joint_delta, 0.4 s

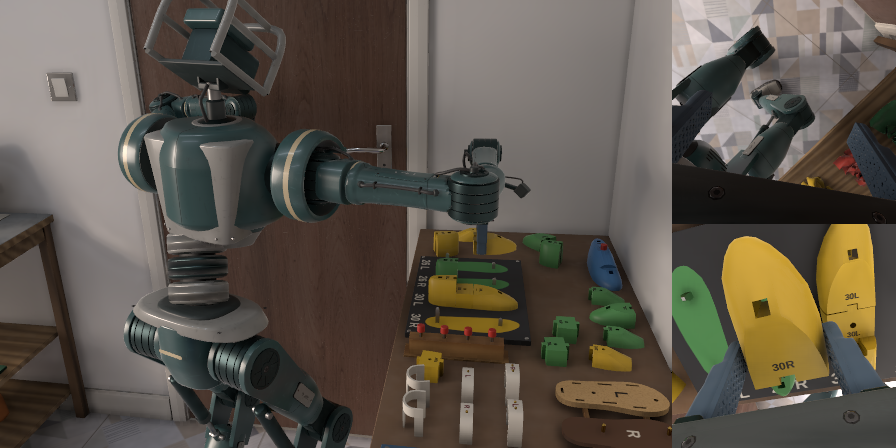R joints 81 91 -81 111 -90 89 -91, 354 -454 126, 1 0 -100, -93 -37 -1, 60. L joints 97 41 -77 142 106 -96 147, 250 120 202, 0 -1 -100, 70 -71 1, 110. Torso joints 342. Base. Camera -978 -927 716, 78 51 -36, 53 -85 -4

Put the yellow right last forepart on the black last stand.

R517726453599516468386487 L498500498501497501500500 T501 B500500500
